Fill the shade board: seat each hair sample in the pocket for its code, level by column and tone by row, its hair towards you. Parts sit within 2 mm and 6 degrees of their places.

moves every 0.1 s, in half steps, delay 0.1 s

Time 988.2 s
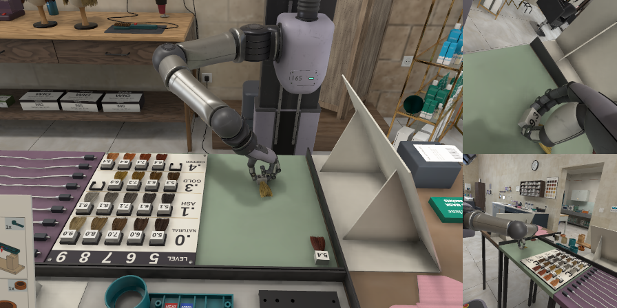C535 R525639421500600500599500513022t512521605i520555606m505556605r492534553e461580474

R502488502r500500498
R502476502
R502454500500502500500
R499438496500506500500r500501498
R494430485500518500500
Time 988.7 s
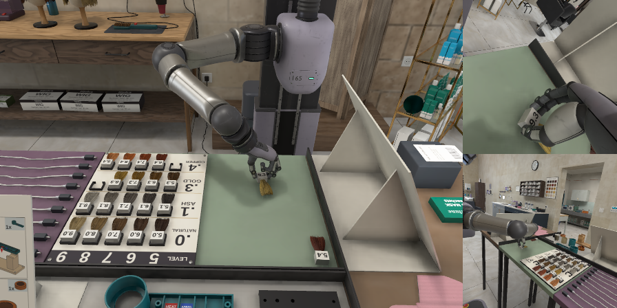C535 R525636421500600500599500513022t512521605i520555606m505557605r492534551e461579475

R484432470500534500500
R469448452500558500500
R454466434500578500500e487492524
R437482422500594500500e487500524
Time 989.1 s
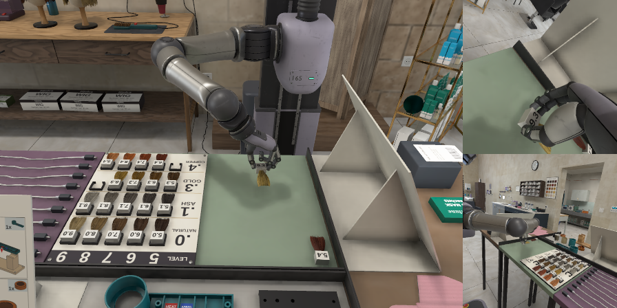C535 R522626416500600500600500493022t512521605i520555606m505557605r492535550e460576477

R419492414500604500500
R403496415500608500500
R391498416498610500500
R378498424498612500500
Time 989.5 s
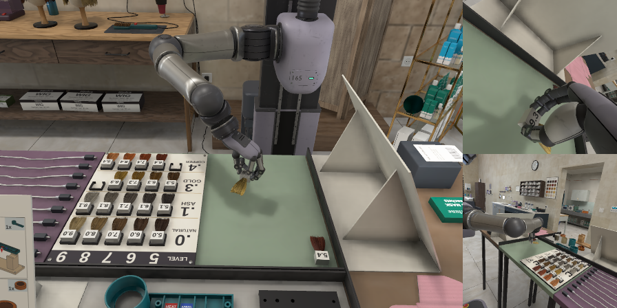C535 R510625403500600501583501444022t512521605i520555606m505557605r492535550e458576481

R369498431498612500500
R359498443498612500500
R352498454498612500500
R346498469498612500500e492504517
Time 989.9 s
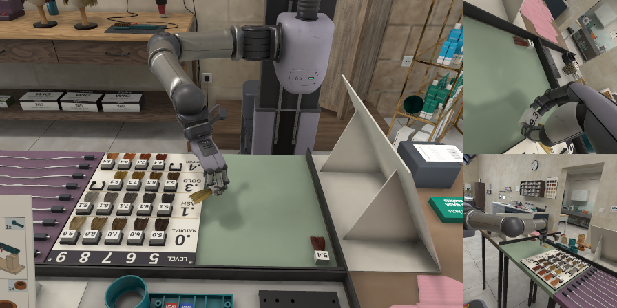C535 R490625393500600501538501407022t512521605i520555606m505557605r492535550e457575484

R342496480498614500500
R340498494500614500500
R340498508500614502500
R342498522500614502500
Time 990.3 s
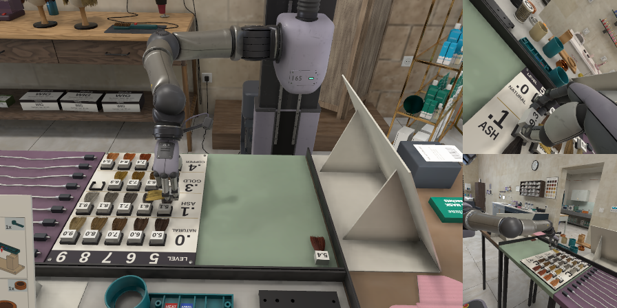C535 R466625390501600500480500402022t512521605i520555606m505557605r492535550e456575486

R345498536500614502500
R351498547500614502500
R359498558500612502500
R370502569500612502500
